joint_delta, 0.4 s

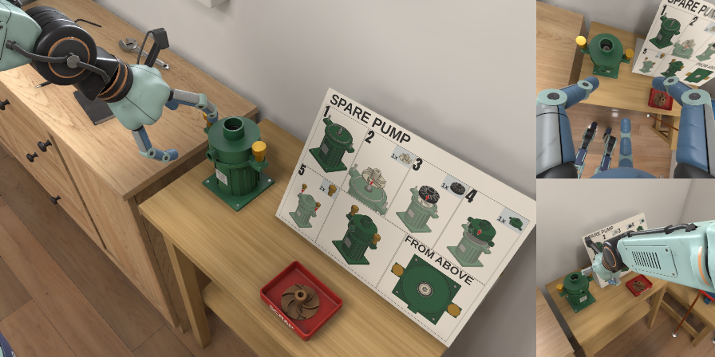R joints -7 -7 123 -4 20 105, 465 57 1097, 56 6 -82, -5 -99 -11, 85, tips 0 -50 147, 43 25 147, -44 25 146. Torso joints 257. Camera 274 -511 1625, 34 56 -75, 84 -54 -2

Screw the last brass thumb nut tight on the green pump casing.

done
